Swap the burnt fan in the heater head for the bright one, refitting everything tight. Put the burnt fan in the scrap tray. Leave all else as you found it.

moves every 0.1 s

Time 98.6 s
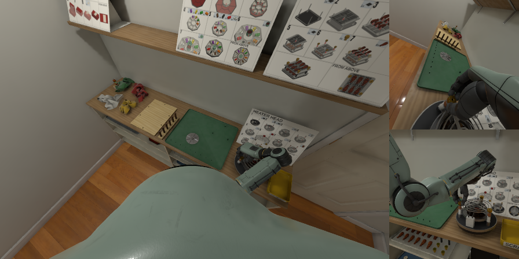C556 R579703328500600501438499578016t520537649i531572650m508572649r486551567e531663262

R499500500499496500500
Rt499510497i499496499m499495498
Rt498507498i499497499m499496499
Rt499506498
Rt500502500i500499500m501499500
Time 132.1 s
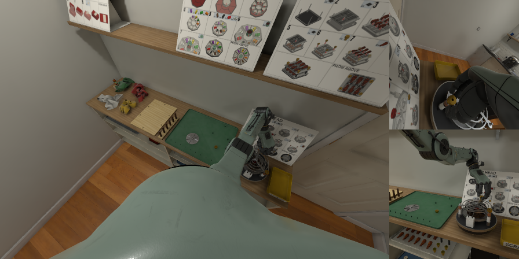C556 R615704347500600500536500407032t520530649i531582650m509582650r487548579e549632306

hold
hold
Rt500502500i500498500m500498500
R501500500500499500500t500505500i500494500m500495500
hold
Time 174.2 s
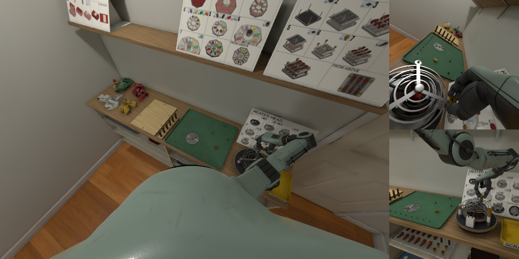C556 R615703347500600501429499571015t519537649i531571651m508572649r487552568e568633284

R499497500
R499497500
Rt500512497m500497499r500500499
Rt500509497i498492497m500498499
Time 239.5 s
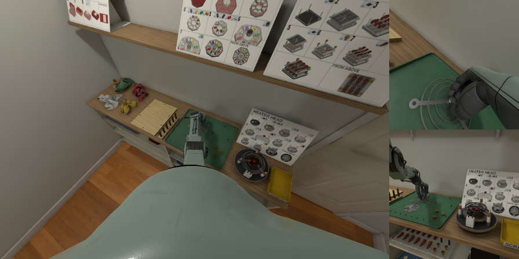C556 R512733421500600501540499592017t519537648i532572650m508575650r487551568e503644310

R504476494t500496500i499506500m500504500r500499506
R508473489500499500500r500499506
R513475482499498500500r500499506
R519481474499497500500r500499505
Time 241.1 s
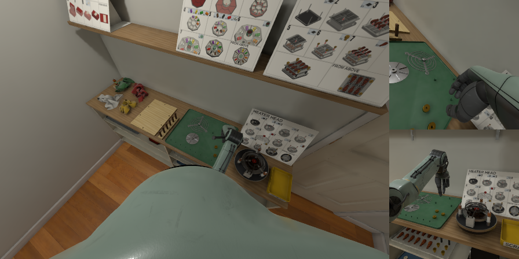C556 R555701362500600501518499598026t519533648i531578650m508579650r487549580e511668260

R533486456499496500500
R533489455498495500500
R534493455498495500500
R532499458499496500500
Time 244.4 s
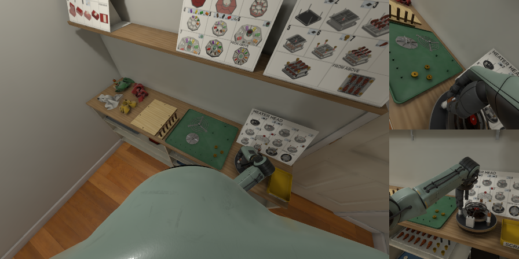C556 R579709329500600500506500600008t519540649i531566650m508567650r487549580e513669251

Rt501513496i498496498m500496497r500500496
Rt502514496i498494498m500494497
Rr500500496
Ri499493497r500500497
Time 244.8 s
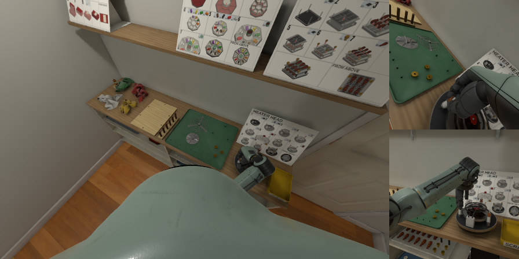C556 R579709329500600500506500600006t520542648i531567650m508567650r487549575e513669251

Rr500500497
Rr500500497
Rr500501497
hold
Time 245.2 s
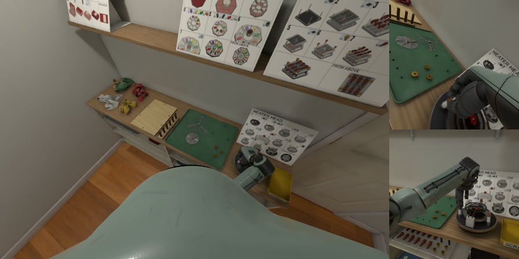C556 R579709329500600500506500600006t520542648i531566650m509567649r487549571e513669251

R500495500r500501497
R500487500
R499477501
R497467502r500501498
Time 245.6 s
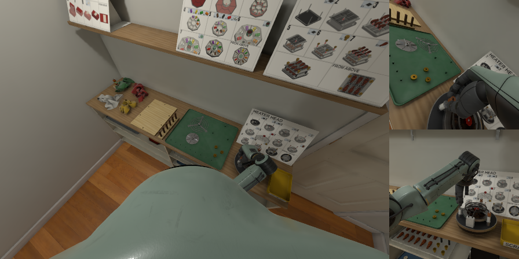C556 R579702329500600500506500600006t520542648i531566650m509567649r487550569e513669251

R486469507
R469483515
R456499521
R452511524
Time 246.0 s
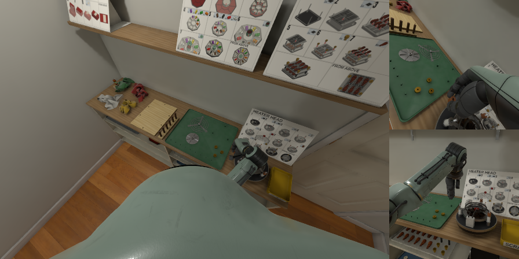C556 R565696336500600500506500600006t520542648i531566650m509567649r487551567e510669251

R452520523
R454524522
R456526521
R456527521
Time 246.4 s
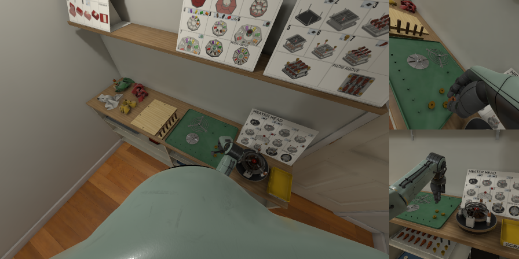C556 R545707345500600499506501600006t520542648i531566650m509567649r487551567e503670246

R456527522
R455527522
R456527522
R456527522
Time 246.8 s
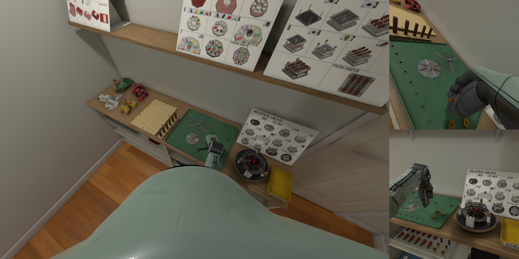C556 R525718355501600499506501600006t520542648i531566650m509567649r487551567e502670243

R461528519
R470529514
R481527509
R492521504
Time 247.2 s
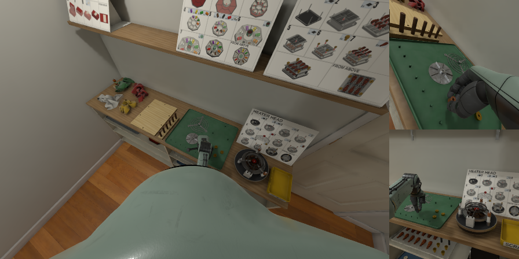C556 R514730360500600499506501600006t520542648i531566650m509567649r487551567e502670245

R499515501
R501512500
R500508500
hold
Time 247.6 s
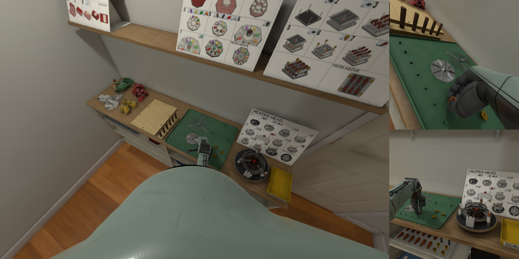C556 R513735361500600500506500600006t520542648i531566650m509567649r487551567e502670246

hold
hold
R501500500t501506498i499497499m499497499
Rt500499500i500499500m500499500
Ri500501500m500501500
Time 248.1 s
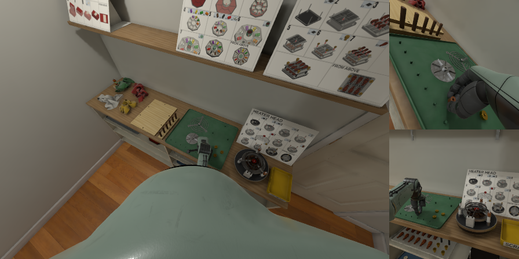C556 R514735360500600500506500600008t520540649i532567650m508567650r487551567e502670246

hold
Rt500500499i500501500m500502500
R500498500t500499500i500501500
R500491500t500495500i500506500m500506500r500500501
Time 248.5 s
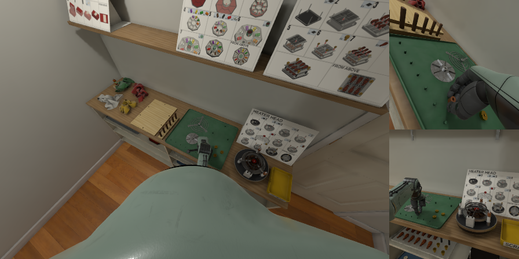C556 R514734361500600500506500600011t520539648i532569650m508569650r487551567e502670246

R501482500t500492500i500512499m500512499r500498506
R509472498500504500500i499510500m500509500r500497508
R520466497500509500500t500497500i499505500r500498508
R535468495499515500500r500500506
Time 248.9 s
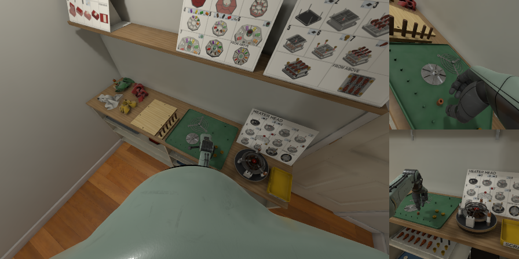C556 R520721360500600501516499599028t519532648i531579650m508579650r487548576e502670245

R547472494499521500500t500501500r500500504
R552475494500523500500
R553475493500523500500
R553475493499523499500r500500501
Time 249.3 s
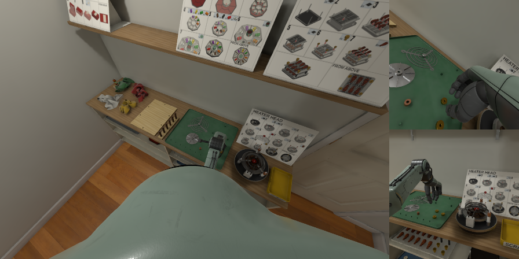C556 R542710356499600501548500588027t519533648i531579650m508579650r487548579e503670247

R553475493499523499500
R553475493499524499500
R554476493499524499500
R555479493499524499500
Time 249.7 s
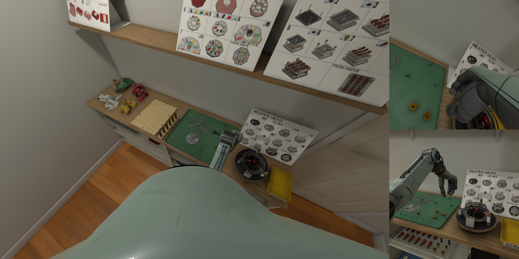C556 R566700353499600501576500566027t519533648i531579650m508579650r487548580e508669256

R556483492499524499500
R557490492499525499500
R558496492499526499500
R559501492500526499500
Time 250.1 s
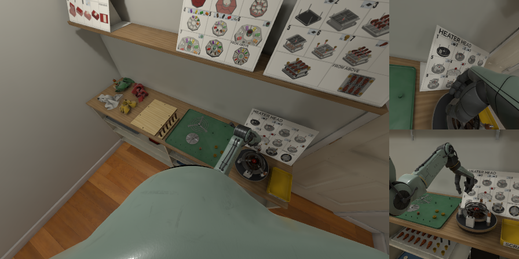C556 R590696350499600500594501533027t519533648i531579650m508579650r487548580e517666267

R557503493500525499500
R552503493499523499500
R545502494499520499500
R533502496500514499500
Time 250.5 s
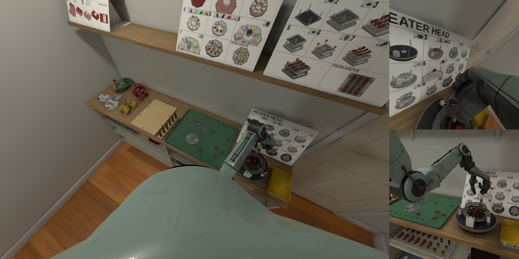C556 R612697347499600500600501501027t519533648i531579650m508579650r487548580e528660276

R521501497500509499500
R510501498500505499500
hold
hold
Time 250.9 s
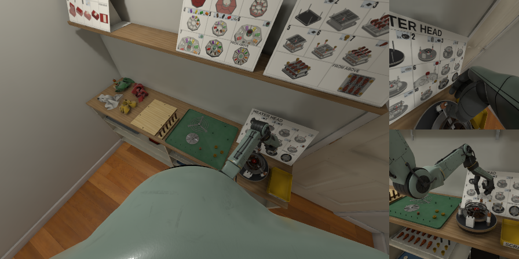C556 R616698346500600500600500495027t519533648i531579650m508579650r487548580e531658279

hold
hold
R500508500
R500516500
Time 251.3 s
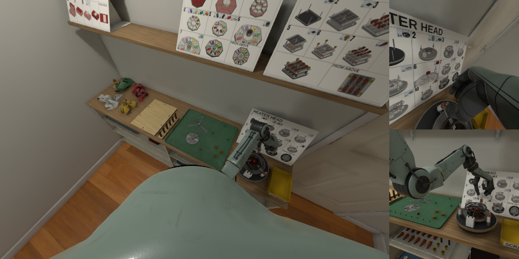C556 R616700347500600500600500495027t519533648i531579650m508579650r487548580e531658279

R500520500
R500520500
R500517500
R500512500
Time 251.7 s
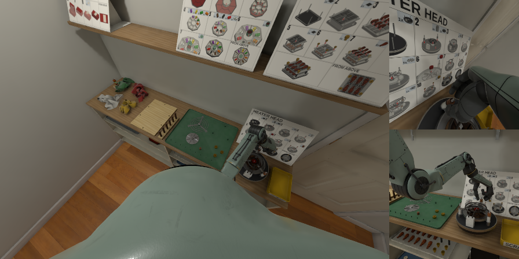C556 R616708347500600500600500495027t519533648i531579650m508579650r487548580e530659278

R499506500
hold
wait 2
Rm500498500
Rt500504500i500496500m500495500
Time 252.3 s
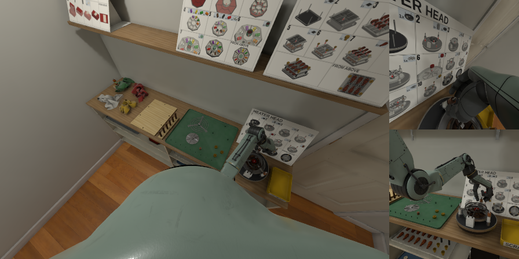C556 R616709347500600500600500495027t519533648i531579650m508579650r487548580e530659278

hold
Ri500496500m500495500
Rt500503500i500496500m500495500
Rt500503500i500496500m500495500
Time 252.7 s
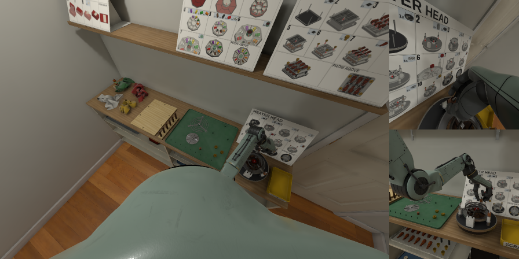C556 R616709347500600500600500495017t520537648i531574650m508572650r487548580e530659278

Rt500503500i500496500m500495500
Rt500503500i500496500m500495500
Rt500504500i500496500m500495500
Rt500499500i500496500m500500499
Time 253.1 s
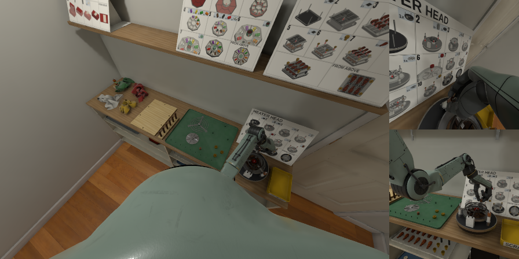C556 R616709347500600500600500495009t520540649i531569650m508567651r487548580e530659278

Ri500495500m500501499
Rt500504499i500499500m500497499
Rt501510498i499499499m499494499r500500497
R500499500r500500496
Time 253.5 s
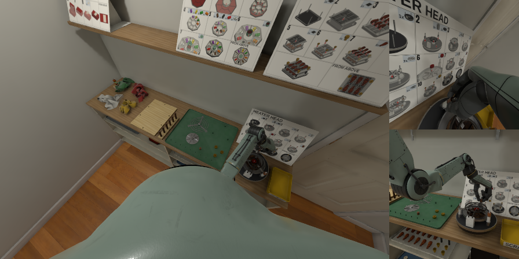C556 R616709347500600500600500495008t520540649i531567650m508567650r487548579e530659278

R500492500t501510498i499497499
R500482500t500508498m500495498r500500496
R498470501500499500500i499495498
R491464503500497500500t500508497m500494497r500500497
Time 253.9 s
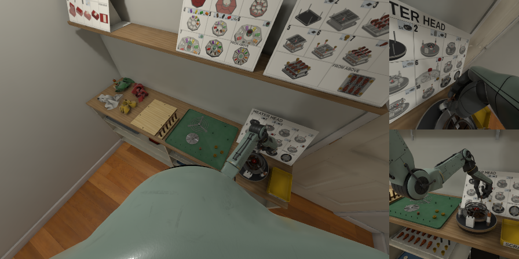C556 R615701347500600500600500495007t520542649i531568650m508566650r487548574e530659278

R473474509499493500500t500509497r500501497
R455489515499488500500t500511497m500494497r500501497
R446498518500486500500t500512496i499495498m500493497r500501497
R444502518500486501500r500501497
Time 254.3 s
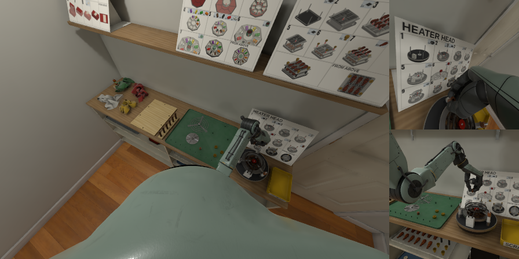C556 R599694352501600500599499511006t520542648i530567650m508566650r487549570e523662276

R445506517499485501500
R447512517500485501500r500501498
R448519517500486501500
R449524517500487501500
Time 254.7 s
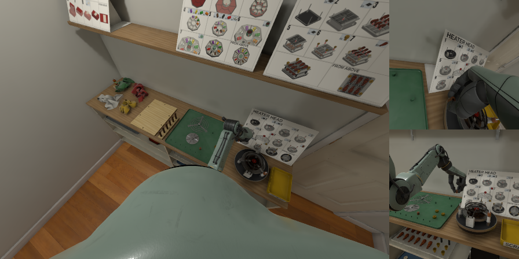C556 R575699360501600500595499532006t520542648i530567649m509566650r487551568e514665271

R450527516500487501500
R452529516500487501500
R453530516501487501500
R453530515501487501500
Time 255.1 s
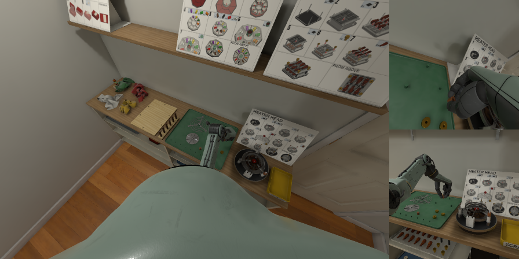C556 R554711367501600500587500550006t520542648i530568649m509566650r487551567e508667266

R453530515501487501500
R454530515500488500500
R462531512500490500500
R472531509501492501500
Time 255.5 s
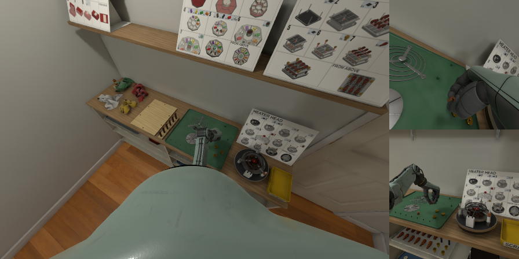C556 R535724373501600499577500564006t520542648i530568649m509566650r487551567e504667265

R485526505
R495519501501498501500
R499514500
R500511499t499511497m499492496r500501500
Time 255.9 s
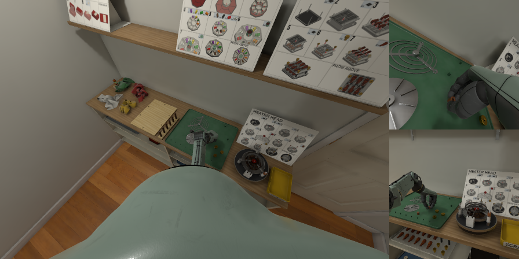C556 R531733374500600500574500568006t520542648i530568649m509566650r487551567e503667265

R500506500
hold
hold
hold
Rt500506498i500498499m500496498
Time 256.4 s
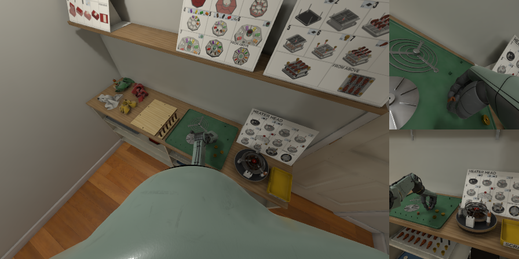C556 R531735374500600500574500568006t520541648i530567649m508565650r487552567e503667265

Rt500500499i500499500m500499500
Rt500499500i500501500m500501500
hold
Rt500499500i500502500m500501500
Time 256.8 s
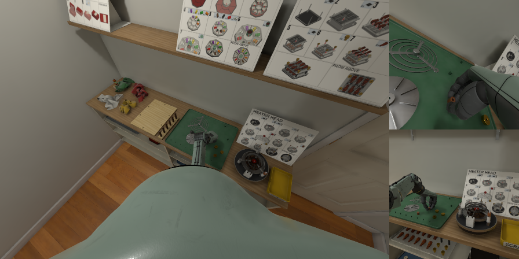C556 R531735374500600500574500568009t520539649i531568649m508567650r487552567e503667265

R500499500m500502500
R500491500t500496500i500506500m500506500r500500501
R501481499t500493500i500509500m500513499r500498505
R508470493500501500500m500510500r500497508
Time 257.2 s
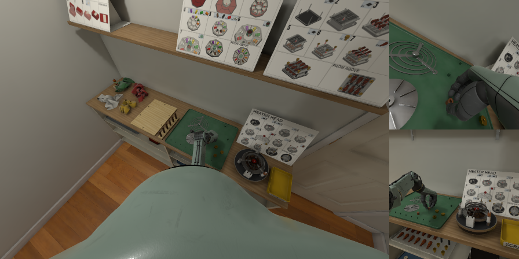C556 R531730374500600500574500568019t520535648i531574649m509573650r487551569e503667265

R517463486499502500500t500498500r500497508
R528463477499503500500r500499506
R536467470500504500500r500500504
R540470467500504500500r500500503
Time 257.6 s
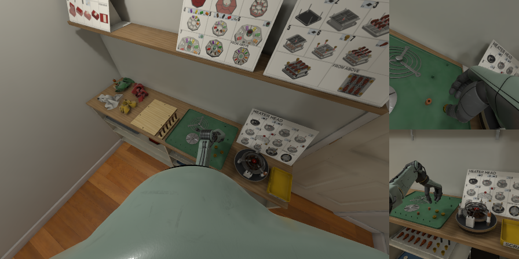C556 R542715365500600501576500565027t520533648i531578649m509579650r487548578e504668258

R541470466499504500500
R541470467499504500500
R540471467499504500500
R542474465499504499500
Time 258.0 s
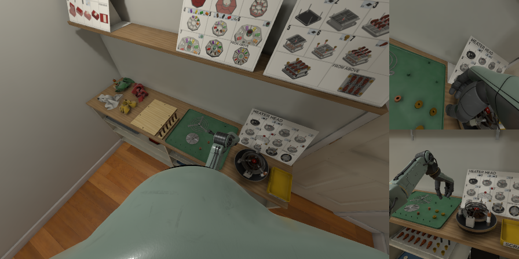C556 R559702351499600501580500560026t520533648i531578649m509579650r487548580e506669253

R544478463499505499500
R545487462499505500500
R547495462499505500500
R547500461499505499500
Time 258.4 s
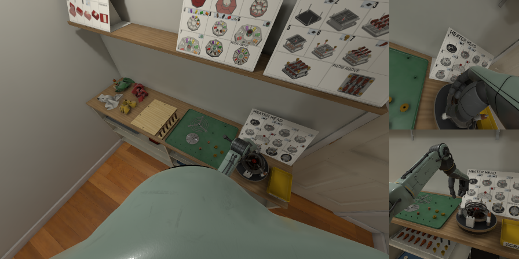C556 R579696334499600500584501555026t520533648i531578649m509579650r487548580e507669251

R547502461500505499500
R546503461500505499500
R546503462499505499500
R543503464499504499500
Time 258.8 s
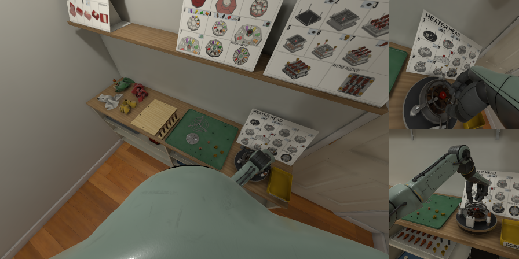C556 R599697317499600501587500549026t520533648i531578649m509579650r487548580e511669250

R539502468499504499500
R529502476
R518501485500502499500
R508500493
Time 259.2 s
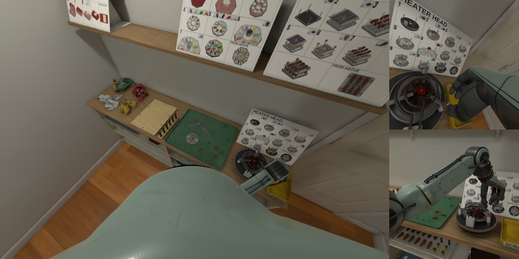C556 R612698307499600500589500545026t520533648i531578649m509579650r487548580e516668251

R502499498
hold
hold
hold
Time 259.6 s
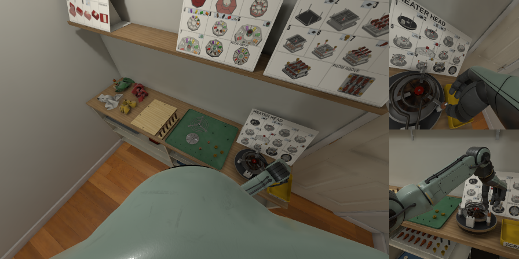C556 R613697306500600500589500545026t520533648i531578649m509579650r487548580e516668251

R500509500
R500517500
R499520500
R499519500
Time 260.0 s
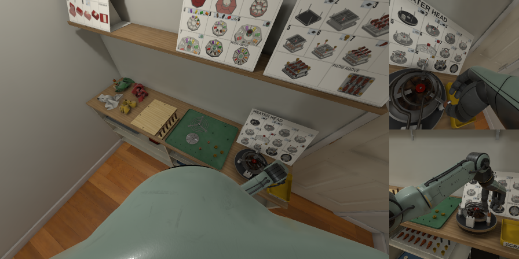C556 R613703306500600500589500545026t520533648i531578649m509579650r487548580e515669250

R500517500
R500512500
R500506500
hold
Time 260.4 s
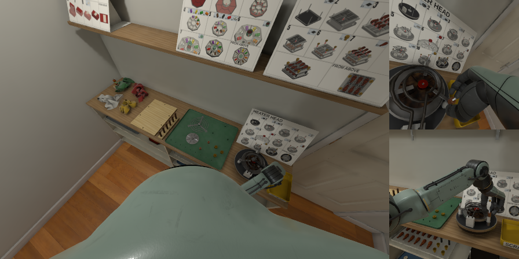C556 R613709306500600500589500545026t520533648i531578649m509579650r487548580e513669249

R500500500
hold
Rt499501500m500498500
Rt499504500i500496500m500495500
Rm500495500
Rt500504500m500495500
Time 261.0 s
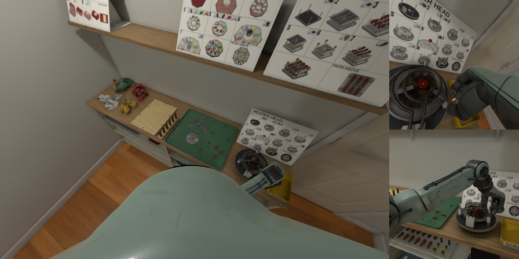C556 R613709306500600500589500545019t519537648i531575650m509574650r487548580e513669249

Rt500504500i500496500m500495500
Rt500504500m500495500
Rt500504500i500496500m500495500
Rt500504500i500496500m500494500
